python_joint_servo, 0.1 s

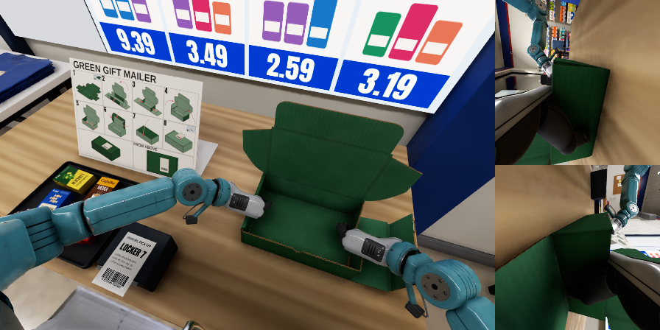R joints 13 34 -32 106 52 -37 -80, 474 -136 22, 69 4 -72, -1 100 5, 0, tips 14 42 124, 20 54 125, 4 53 125. L joints 28 40 -50 101 71 -31 -85, 474 103 29, 63 -19 -75, 17 98 -11, 4, tips 13 -24 122, 21 -43 123, 5 -43 123. Torso joints 295. Base. Head 19 50. Camera 143 25 596, 61 21 -77, 33 -94 0
right.servo_j([0.229, 0.595, -0.560, 1.844, 0.902, -0.639, -1.390])
right.gripper.move(0.000)
right.move_thumb(0.014, 0.042, 0.124)
right.move_index(0.020, 0.054, 0.125)
right.move_middle(0.004, 0.053, 0.125)
left.servo_j([0.496, 0.707, -0.871, 1.762, 1.233, -0.545, -1.485])
left.gripper.move(0.004)
left.move_thumb(0.013, -0.024, 0.122)
left.move_index(0.021, -0.043, 0.123)
left.move_middle(0.005, -0.043, 0.123)
torso.move(0.295)
base.move(0.000, 0.000, 0.000)
head.move(0.337, 0.874)

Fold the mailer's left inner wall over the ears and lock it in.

right.servo_j([0.225, 0.596, -0.567, 1.832, 0.910, -0.616, -1.413])
right.move_thumb(0.017, 0.066, 0.113)
right.move_index(0.020, 0.034, 0.116)
right.move_middle(0.004, 0.047, 0.121)
left.servo_j([0.452, 0.696, -0.844, 1.655, 1.644, -0.480, -1.883])
left.gripper.move(0.000)
left.move_thumb(0.018, -0.050, 0.114)
left.move_index(0.018, -0.027, 0.113)
left.move_middle(0.005, -0.036, 0.119)
torso.move(0.294)
head.move(0.340, 0.874)
